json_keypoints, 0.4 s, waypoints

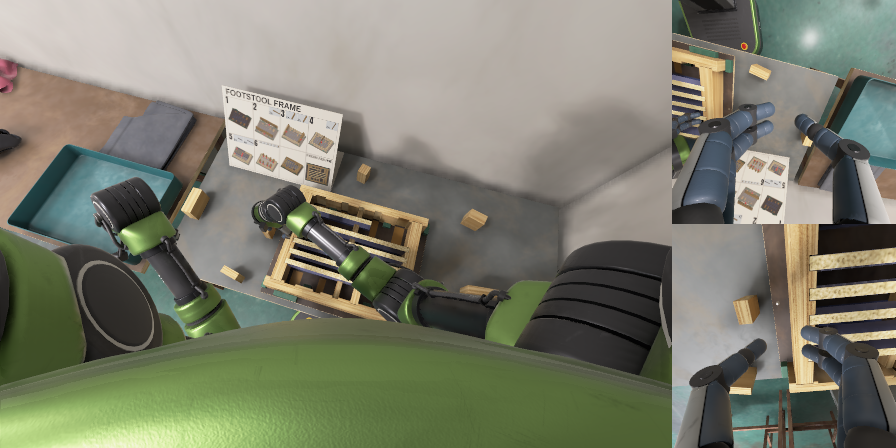R 397 183 930, -1 -2 -100, -29 -96 2, 38, tips 0 -28 145, 12 27 147, -12 27 147. L 305 419 1114, 0 0 -100, 15 99 0, 22, tips 0 21 146, 12 -18 146, -12 -19 147. Base. Head 0 69. Camera 88 1 1778, 36 0 -93, 0 -100 0
{"right": {"points": [397.9, 184.7, 1049.7, 405.1, 210.4, 929.2, 388.4, 155.2, 930.3], "thumb": [0.0, -28.1, 145.5], "index": [11.5, 26.6, 146.8], "middle": [-11.5, 27.0, 146.5]}, "left": {"points": [304.9, 419.5, 1233.7, 307.7, 440.2, 1113.7, 301.3, 398.7, 1113.7], "thumb": [0.0, 20.6, 145.8], "index": [11.5, -18.3, 146.2], "middle": [-11.5, -18.8, 147.0]}, "base": [0.0, 0.0, 0.000], "head": [-0.002, 1.201]}

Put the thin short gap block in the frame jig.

{"right": {"points": [432.5, 236.7, 1015.0, 440.8, 264.9, 895.0, 423.7, 208.5, 895.0], "thumb": [0.0, -28.7, 145.4], "index": [11.5, 27.1, 146.7], "middle": [-11.5, 27.9, 146.5]}, "left": {"points": [304.7, 420.0, 1233.4, 307.6, 440.4, 1113.4, 301.2, 399.3, 1113.4], "thumb": [0.0, 20.5, 145.8], "index": [11.5, -18.4, 146.1], "middle": [-11.5, -18.7, 147.0]}, "base": [0.2, 0.0, 0.000]}
